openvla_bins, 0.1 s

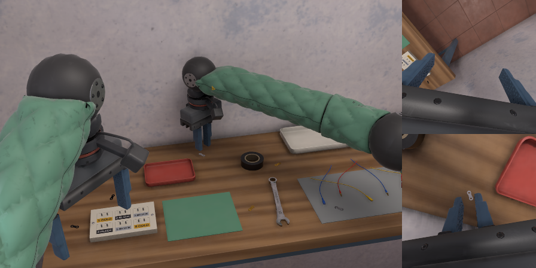R 5 26 1302, 4 85 53, -74 38 -56, 20. L -151 126 669, 4 85 53, -58 45 -68, 110. Camera 1515, -4 -85 -53

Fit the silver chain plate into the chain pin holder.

128 128 128 128 128 128 47 128 128 128 128 128 128 255
